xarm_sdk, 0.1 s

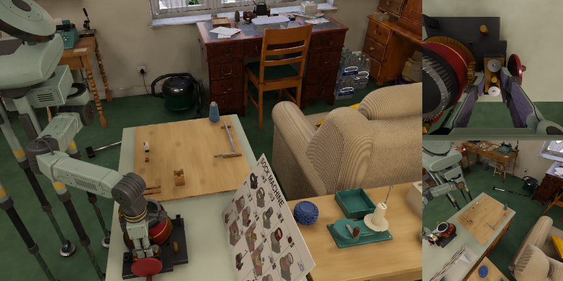R 476 -591 97, 0 0 -100, -2 -100 0, 30. Base. Camera 617 -1242 942, 10 80 -59, 98 -17 -5
arm.set_servo_cartesian([475.9, -590.8, 97.1, 179.8, -0.1, -1.0])
arm.set_gripper_position(210)
base.move(0.0, 0.0, 0.0)

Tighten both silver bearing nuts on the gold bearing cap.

arm.set_servo_cartesian([433.4, -590.0, 97.3, 180.1, -0.1, -0.9])
